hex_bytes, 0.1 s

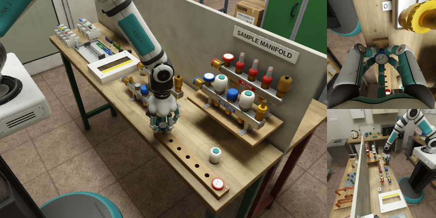R -14 693 667, 0 100 0, 92 0 -39, 34, tips 0 -24 146, 23 -8 146, 15 20 146, -15 20 146, -23 -7 145. Base. Camera 768, -1 68 74, 100 2 0

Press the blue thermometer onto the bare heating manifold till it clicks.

8247DB6E4800800800E178008267DC7D780E7CC7D57D87CD82C7CF7C183E8137CD800800800
